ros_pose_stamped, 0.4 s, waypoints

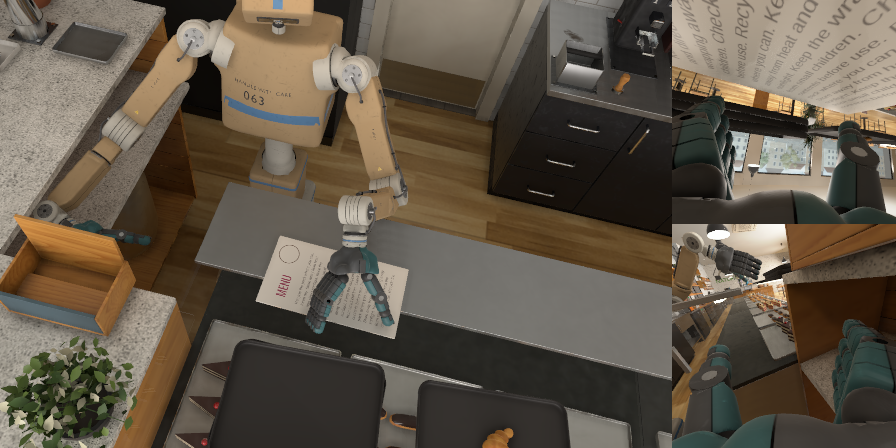R 650 -281 1113, 34 94 -7, 91 -35 -21, 156, tips 0 -96 181, 43 93 184, 14 93 184, -14 93 184, -43 93 184. L 710 385 1269, 76 19 -62, -34 93 -14, 156, tips 0 97 180, 43 -93 183, 14 -93 183, -14 -93 183, -43 -93 183. Camera 1295 360 2516, -56 -5 -83, -22 97 9
right_pose: {position: {x: 0.6503, y: -0.2807, z: 1.1127}, orientation: {x: -0.640, y: -0.354, z: -0.514, w: 0.449}}
right_gripper: {position: 0.1564}
right_thumb: {thumb_x: 0.0000, thumb_y: -0.0958, thumb_z: 0.1806}
right_index: {index_x: 0.0427, index_y: 0.0929, index_z: 0.1837}
right_middle: {middle_x: 0.0142, middle_y: 0.0929, middle_z: 0.1837}
right_ring: {ring_x: -0.0142, ring_y: 0.0929, ring_z: 0.1837}
right_little: {little_x: -0.0427, little_y: 0.0929, little_z: 0.1837}
left_pose: {position: {x: 0.7097, y: 0.3849, z: 1.2691}, orientation: {x: -0.190, y: 0.879, z: 0.013, w: 0.438}}
left_gripper: {position: 0.1564}
left_thumb: {thumb_x: 0.0000, thumb_y: 0.0965, thumb_z: 0.1803}
left_index: {index_x: 0.0427, index_y: -0.0934, index_z: 0.1835}
left_middle: {middle_x: 0.0142, middle_y: -0.0934, middle_z: 0.1835}
left_ring: {ring_x: -0.0142, ring_y: -0.0934, ring_z: 0.1835}
left_little: {little_x: -0.0427, little_y: -0.0934, little_z: 0.1835}

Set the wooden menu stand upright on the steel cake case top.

right_pose: {position: {x: 0.6505, y: -0.2807, z: 1.1126}, orientation: {x: -0.640, y: -0.354, z: -0.513, w: 0.449}}
left_pose: {position: {x: 0.7117, y: 0.3865, z: 1.2666}, orientation: {x: -0.190, y: 0.879, z: 0.014, w: 0.438}}
left_thumb: {thumb_x: 0.0000, thumb_y: 0.0966, thumb_z: 0.1802}
